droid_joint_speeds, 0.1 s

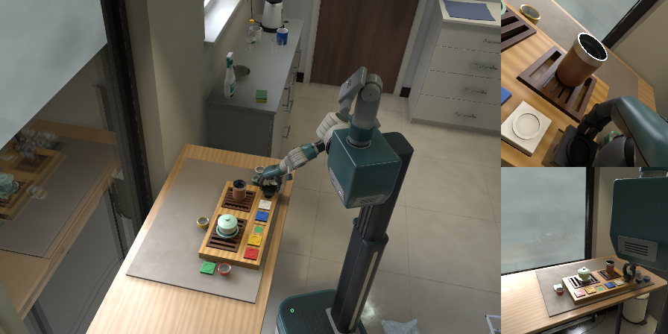R joints -64 34 22 128 5 -40 51, 208 -382 87, 1 -2 -100, 90 -45 1, 46, tips 15 16 124, 24 77 125, 7 77 125, -10 43 56, -22 42 51. Torso joints 813. Base. Camera 703 1066 1538, -20 -73 -66, -97 23 4

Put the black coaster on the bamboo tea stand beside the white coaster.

[-0.01, 0.01, 0.00, 0.01, 0.00, -0.01, 0.01, 0.67, 0.000, 0.000, 0.000, 0.000, 0.000, 0.000, 0.000, 0.000, 0.000, 0.000, 0.000, 0.000, 0.000, 0.000, 0.000, -0.002, 0.000, 0.000, 0.00]
